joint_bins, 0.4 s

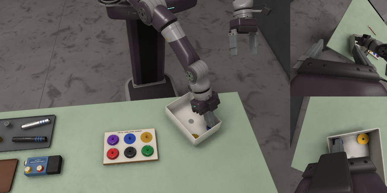R joints -26 85 1 36 -3 25 5, 680 105 886, 49 21 -85, 39 -92 0, 0. L joints 21 -7 62 97 -54 -25 -123, 493 276 1048, 72 -9 -69, 19 -93 32, 94. Torso joints 783. Camera 1090 -192 1669, -60 7 -79, 18 98 -5

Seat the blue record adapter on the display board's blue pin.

132 118 137 140 133 116 120 1 128 128 128 127 128 128 128 255 128
